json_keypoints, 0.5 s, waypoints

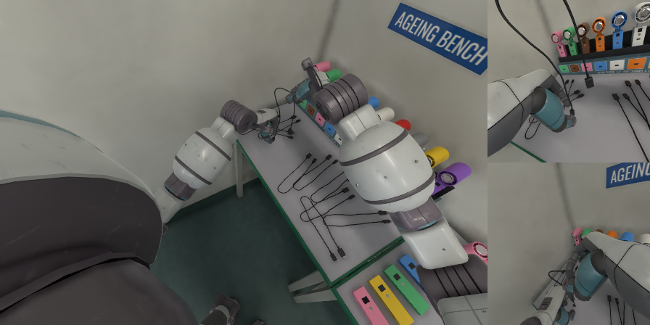R 668 216 305, 11 70 -71, 99 -16 0, 0, tips 25 47 134, 30 62 135, 9 56 79. L 659 258 90, 15 -25 -96, -99 -9 -13, 11, tips 21 -36 153, 23 -81 154, 9 -54 92. Base. Camera 108 39 743, 47 31 -82, 54 -84 0
{"right": {"points": [654.1, 132.3, 389.8, 657.7, 217.3, 304.6, 677.5, 214.1, 304.6], "thumb": [24.9, 46.9, 133.5], "index": [29.6, 62.5, 135.4], "middle": [8.7, 55.7, 78.6]}, "left": {"points": [640.4, 288.3, 205.0, 643.6, 256.5, 88.3, 674.2, 259.5, 92.5], "thumb": [21.0, -35.9, 153.3], "index": [23.1, -80.7, 154.4], "middle": [8.9, -54.1, 92.3]}, "base": [0.0, 0.0, 0.000]}

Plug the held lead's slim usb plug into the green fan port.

{"right": {"points": [653.8, 132.5, 390.2, 657.4, 217.6, 305.1, 677.5, 214.3, 305.1], "thumb": [25.0, 57.0, 128.7], "index": [30.1, 53.1, 129.4], "middle": [8.7, 55.4, 78.8]}, "left": {"points": [629.8, 282.6, 193.1, 633.3, 250.6, 76.5, 663.6, 253.6, 80.7], "thumb": [21.2, -35.9, 153.3], "index": [23.4, -81.1, 154.3], "middle": [8.9, -54.0, 91.7]}}
